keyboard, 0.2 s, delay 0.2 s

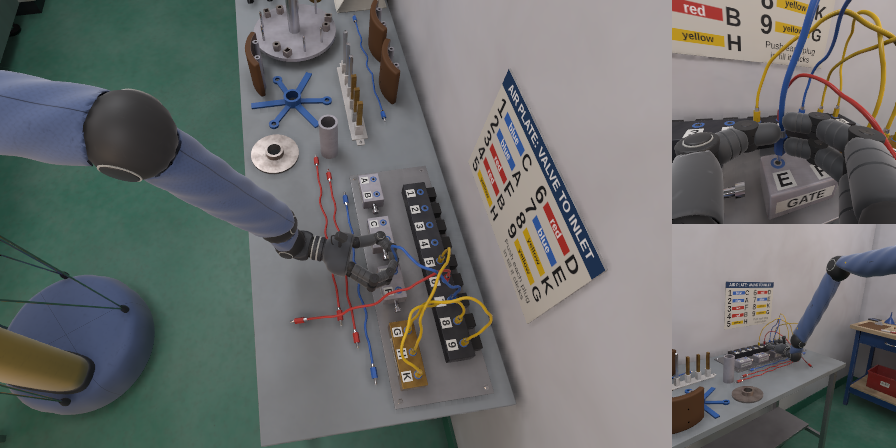R 131 949 393, 98 6 -20, -20 -4 -98, 2, tips 0 -15 160, 15 8 160, -15 11 160. Base. Camera 1041, -1 88 47, 100 1 0

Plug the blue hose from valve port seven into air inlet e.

> d1 f2 x2
